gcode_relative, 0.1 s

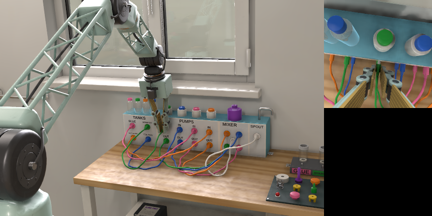R 1097 107 113, 19 -1 -98, 0 -100 1, 13. Camera -576 -621 761, 88 38 -29, 38 -92 -6

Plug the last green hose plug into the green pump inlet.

G91 G1 X0.1 Y-0.1 Z0.0 A0.0 B0.0 C0.0 S0.0
